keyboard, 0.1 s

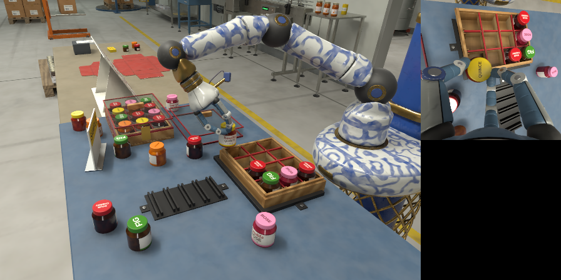R 52 410 788, 60 79 -12, -19 0 -98, 25, tips 0 -49 146, 6 4 145, -5 4 146. Base. Camera 545, 1 49 87, 100 -2 0

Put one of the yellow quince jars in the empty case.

> d9 r1 w3 q8 x1
